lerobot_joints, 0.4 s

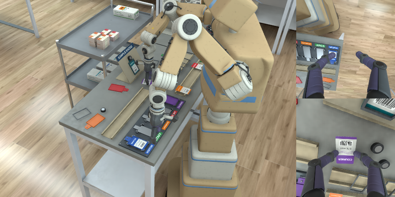R joints 87 31 -127 83 -52 2 -118, 406 -313 16, 0 -1 -100, -17 -99 1, 38, tips 0 -27 146, 0 28 147. L joints 139 -17 146 126 36 19 73, 324 333 226, 0 0 -100, 22 98 0, 53, tips 0 35 146, 0 -35 147. Torso joints 620. Base. Camera 292 1203 1204, 6 -75 -66, -100 -7 0
{"right_j1.pos": 87.4, "right_j2.pos": 31.5, "right_j3.pos": -126.6, "right_j4.pos": 82.5, "right_j5.pos": -52.2, "right_j6.pos": 1.8, "right_j7.pos": -117.6, "right_grip.pos": 30, "right_thumb_x.pos": 0.0, "right_thumb_y.pos": -26.6, "right_thumb_z.pos": 145.7, "right_index_x.pos": 0.0, "right_index_y.pos": 28.2, "right_index_z.pos": 146.5, "left_j1.pos": 138.9, "left_j2.pos": -17.1, "left_j3.pos": 146.1, "left_j4.pos": 125.9, "left_j5.pos": 35.9, "left_j6.pos": 19.1, "left_j7.pos": 73.0, "left_grip.pos": 42, "left_thumb_x.pos": 0.0, "left_thumb_y.pos": 35.3, "left_thumb_z.pos": 145.9, "left_index_x.pos": 0.0, "left_index_y.pos": -34.6, "left_index_z.pos": 146.7, "t1.pos": 620.5, "forward.pos": 0.0, "left.pos": 0.0, "turn_left.pos": 0.0}

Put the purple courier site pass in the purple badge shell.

{"right_j1.pos": 88.2, "right_j2.pos": 31.9, "right_j3.pos": -126.4, "right_j4.pos": 83.3, "right_j5.pos": -52.7, "right_j6.pos": 2.1, "right_j7.pos": -117.3, "right_grip.pos": 17, "right_thumb_x.pos": 0.0, "right_thumb_y.pos": -22.2, "right_thumb_z.pos": 145.0, "right_index_x.pos": 0.0, "right_index_y.pos": 22.0, "right_index_z.pos": 145.7, "left_j1.pos": 138.9, "left_j2.pos": -17.1, "left_j3.pos": 146.1, "left_j4.pos": 125.9, "left_j5.pos": 35.9, "left_j6.pos": 19.1, "left_j7.pos": 73.0, "left_grip.pos": 42, "left_thumb_x.pos": 0.0, "left_thumb_y.pos": 35.3, "left_thumb_z.pos": 146.0, "left_index_x.pos": 0.0, "left_index_y.pos": -35.3, "left_index_z.pos": 146.8, "t1.pos": 620.4, "forward.pos": 0.0, "left.pos": 0.0, "turn_left.pos": 0.0}
